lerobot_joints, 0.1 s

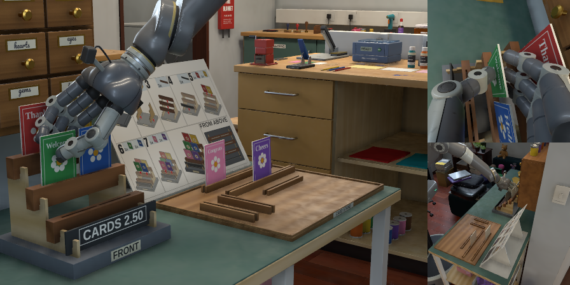R joints 10 42 26 98 62 13 -34, 768 238 188, 53 50 -69, 82 -51 25, 9, tips 0 -17 176, 30 15 178, 0 15 178, -30 16 179. Torso joints 760. Base. Camera 173 1230 448, 30 -93 -22, -95 -31 0
{"j1.pos": 9.6, "j2.pos": 42.3, "j3.pos": 26.2, "j4.pos": 98.0, "j5.pos": 61.7, "j6.pos": 12.8, "j7.pos": -34.0, "grip.pos": 6, "thumb_x.pos": 0.0, "thumb_y.pos": -17.0, "thumb_z.pos": 175.6, "index_x.pos": 30.3, "index_y.pos": 15.2, "index_z.pos": 178.4, "middle_x.pos": 0.0, "middle_y.pos": 15.4, "middle_z.pos": 178.4, "ring_x.pos": -30.3, "ring_y.pos": 15.6, "ring_z.pos": 178.5, "t1.pos": 760.0, "forward.pos": 0.0, "left.pos": 0.0, "turn_left.pos": 0.0}

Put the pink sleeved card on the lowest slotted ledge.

{"j1.pos": 8.7, "j2.pos": 41.2, "j3.pos": 24.9, "j4.pos": 98.0, "j5.pos": 60.9, "j6.pos": 13.9, "j7.pos": -32.8, "grip.pos": 6, "thumb_x.pos": 0.0, "thumb_y.pos": -16.6, "thumb_z.pos": 175.6, "index_x.pos": 30.3, "index_y.pos": 14.5, "index_z.pos": 178.2, "middle_x.pos": 0.0, "middle_y.pos": 15.1, "middle_z.pos": 178.5, "ring_x.pos": -30.3, "ring_y.pos": 15.9, "ring_z.pos": 178.5, "t1.pos": 760.2, "forward.pos": 0.0, "left.pos": 0.0, "turn_left.pos": 0.0}
